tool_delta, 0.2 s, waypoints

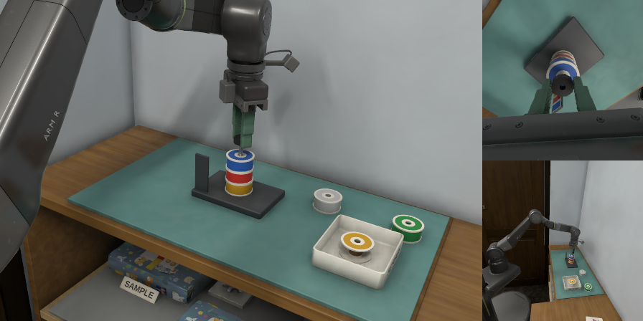R 22 390 898, 0 100 0, 36 0 -93, 30. Base. Camera 1311, 2 44 90, 100 -5 0

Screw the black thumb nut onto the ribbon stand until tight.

R499500500500500500470 B500500500
